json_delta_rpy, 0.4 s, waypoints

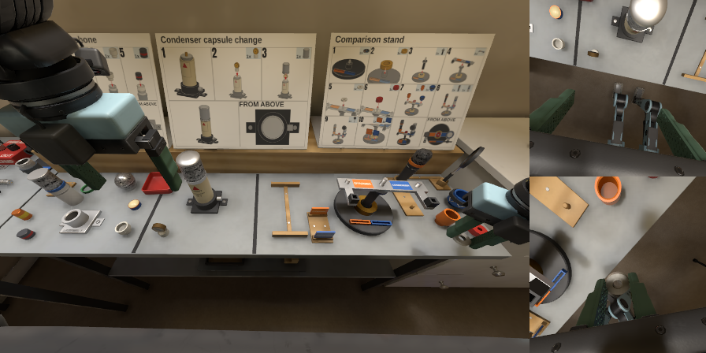R 372 -412 106, 2 0 -100, -59 -81 -1, 29. L 383 199 262, 0 0 -100, 0 -100 0, 110. Base. Head 1 49. Camera 217 1 465, 66 1 -75, 2 -100 0

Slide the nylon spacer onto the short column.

{"right": {"position": {"x": 48.6, "y": 100.3, "z": 62.8}, "rotation": {"roll": 0.0, "pitch": 0.6, "yaw": 14.5}, "grip": 0.00}, "left": {"position": {"x": 0.6, "y": 0.2, "z": -0.2}}, "head": {"pan": 0.1, "tilt": -0.1}}
